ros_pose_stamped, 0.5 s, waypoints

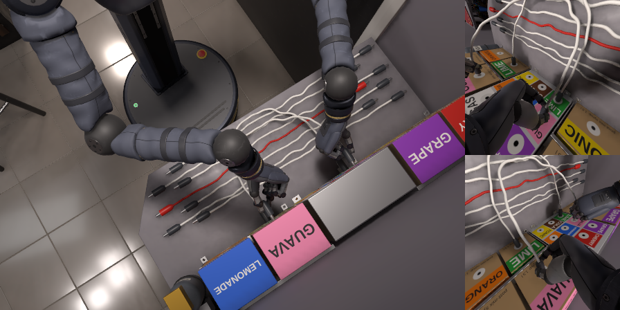R 637 -125 189, 64 -45 -63, 11 86 -50, 5, tips 14 32 125, 16 60 126, 6 45 62, -11 43 55, -22 42 51. L 669 127 127, 74 26 -62, 11 86 50, 4, tips 12 -32 124, 17 -58 125, 7 -45 63, -10 -43 56, -22 -42 50. Camera 638 -229 1117, -15 13 -98, 64 76 0
right_pose: {position: {x: 0.6373, y: -0.1253, z: 0.1890}, orientation: {x: -0.037, y: 0.901, z: -0.263, w: 0.342}}
right_gripper: {position: 0.0047}
right_thumb: {thumb_x: 0.0135, thumb_y: 0.0325, thumb_z: 0.1247}
right_index: {index_x: 0.0161, index_y: 0.0596, index_z: 0.1259}
right_middle: {middle_x: 0.0064, middle_y: 0.0447, middle_z: 0.0624}
right_ring: {ring_x: -0.0105, ring_y: 0.0434, ring_z: 0.0555}
right_little: {little_x: -0.0221, little_y: 0.0418, little_z: 0.0509}
left_pose: {position: {x: 0.6695, y: 0.1274, z: 0.1266}, orientation: {x: 0.155, y: 0.885, z: 0.213, w: 0.383}}
left_gripper: {position: 0.0040}
left_thumb: {thumb_x: 0.0124, thumb_y: -0.0324, thumb_z: 0.1245}
left_index: {index_x: 0.0170, index_y: -0.0582, index_z: 0.1255}
left_middle: {middle_x: 0.0067, middle_y: -0.0448, middle_z: 0.0629}
left_ring: {ring_x: -0.0105, ring_y: -0.0428, ring_z: 0.0558}
left_little: {little_x: -0.0223, little_y: -0.0418, little_z: 0.0503}

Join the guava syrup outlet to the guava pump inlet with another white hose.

right_pose: {position: {x: 0.6492, y: -0.1300, z: 0.1910}, orientation: {x: -0.036, y: 0.901, z: -0.263, w: 0.343}}
right_gripper: {position: 0.0000}
right_thumb: {thumb_x: 0.0148, thumb_y: 0.0599, thumb_z: 0.1137}
right_index: {index_x: 0.0204, index_y: 0.0323, index_z: 0.1138}
right_middle: {middle_x: 0.0064, middle_y: 0.0448, middle_z: 0.0628}
right_ring: {ring_x: -0.0098, ring_y: 0.0429, ring_z: 0.0559}
right_little: {little_x: -0.0213, little_y: 0.0408, little_z: 0.0522}
left_pose: {position: {x: 0.6811, y: 0.1254, z: 0.1286}, orientation: {x: 0.156, y: 0.885, z: 0.213, w: 0.383}}
left_gripper: {position: 0.0000}
left_thumb: {thumb_x: 0.0164, thumb_y: -0.0594, thumb_z: 0.1145}
left_index: {index_x: 0.0204, index_y: -0.0328, index_z: 0.1138}
left_middle: {middle_x: 0.0067, middle_y: -0.0447, middle_z: 0.0630}
left_ring: {ring_x: -0.0106, ring_y: -0.0430, ring_z: 0.0558}
left_little: {little_x: -0.0219, little_y: -0.0418, little_z: 0.0502}
